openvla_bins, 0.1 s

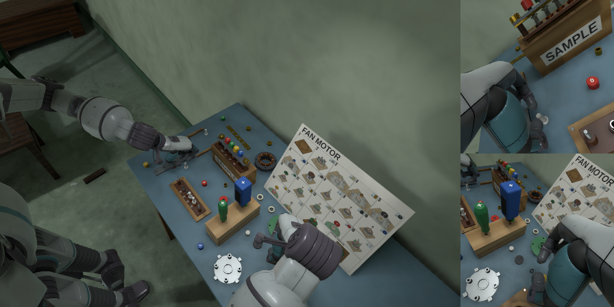R 116 257 811, -27 67 69, 32 -61 72, 8, tips 24 38 133, 26 78 136, 9 54 92. L -187 36 1205, 2 61 79, -80 48 -35, 9, tips 24 -38 133, 26 -79 135, 8 -55 92. Base. Camera 999, -2 -62 -79

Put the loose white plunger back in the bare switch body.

128 128 128 128 128 128 16 128 128 128 128 128 128 128 128 128 129 130 132 128 128 128 15 128 127 127 128 129 127 128 127 126 128 128 128
